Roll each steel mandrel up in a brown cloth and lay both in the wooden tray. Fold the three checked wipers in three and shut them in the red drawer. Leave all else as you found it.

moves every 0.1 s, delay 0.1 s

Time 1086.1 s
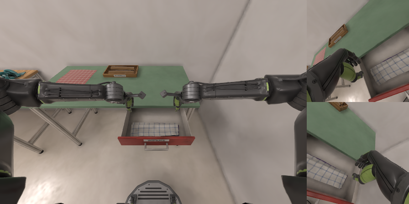C544 R531611351499600501504499600026t515526624i521567626m504567625r487568622l473570609e599539298 L467610351500600500499500400026t515474624i521433625m504433626r487432622l472430609e395543299 E500545

R499499499500498500500
hold
hold
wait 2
B501503500
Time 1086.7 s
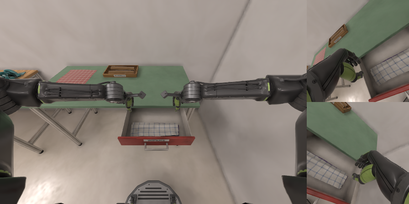C544 R531611351499600500500500600026t515526624i521567626m504567625r487568622l473570609e600539298 L467610351500600500499500400026t515474624i521433625m504433626r487432622l472430609e396543299 E500545

B503507500
B505512500
B507517500
B509522500
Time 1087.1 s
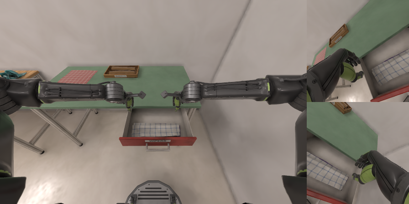C544 R530611351499600501500499600026t515526624i521567626m504567625r487568622l473570609e600539298 L466610352500600500499500400026t515474624i521433625m504433626r487432622l472430609e396543299 E500545

B511527500
B513532501
B515536501
B517540500
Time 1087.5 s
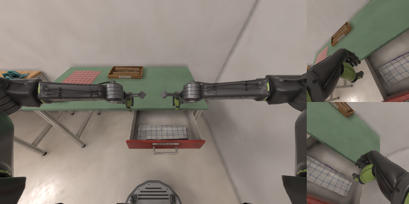C544 R530611351499600500500500600026t515526624i521567626m504567625r487568622l473570609e601539297 L466610351500600500499500400026t515474624i521433625m504433626r487432622l472430609e397543299 E500545

B518544500
B520548501
B521552501
B522555500
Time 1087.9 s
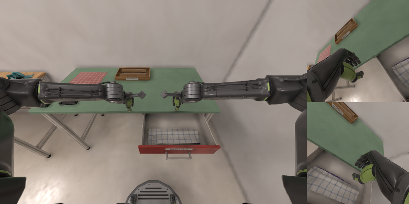C544 R530611351499600500500500600026t515526624i521567626m504567625r487568622l473570609e602539297 L466610351500600500499500400026t515474624i521433625m504433626r487432622l472430609e398543298 E500545

B524557500
B525560501
B526563501
B526564500
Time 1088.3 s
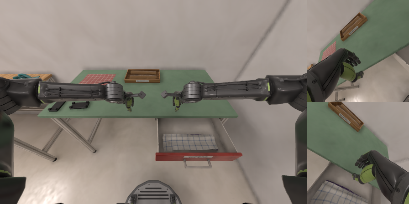C544 R530611351499600500500500600026t515526624i521567626m504567625r487568622l473570609e603539297 L466610351500600500499500400026t515474624i521433625m504433626r487432622l472430609e399543298 E500545

B527566500
B527567501
B528568501
B528568501
